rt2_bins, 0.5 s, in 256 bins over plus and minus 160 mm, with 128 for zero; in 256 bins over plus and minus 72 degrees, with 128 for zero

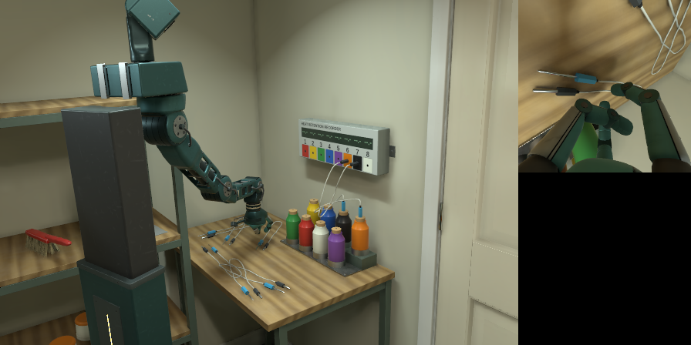R 641 114 53, 55 21 -81, 75 29 59, 30, tips 0 29 106, 17 10 152, -18 10 152. Base. Camera -727 -948 755, 77 59 -25, 60 -80 -5

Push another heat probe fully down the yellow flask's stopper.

0 124 127 121 128 128 128 203 128 128 128 128 128 128 128 128 128 128 128 128
